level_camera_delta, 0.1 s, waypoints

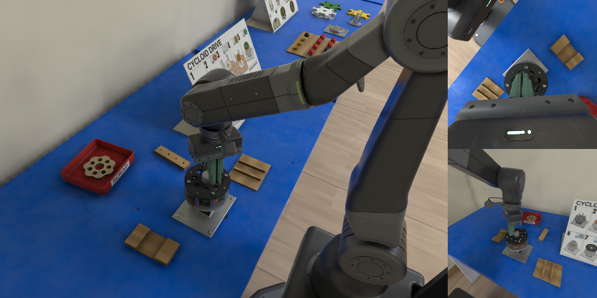R 31 577 501, 6 99 -13, -92 1 -38, 3. Base. Camera 736, 6 69 72, 100 -9 0

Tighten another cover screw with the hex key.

R450500500500569501497 B500500500
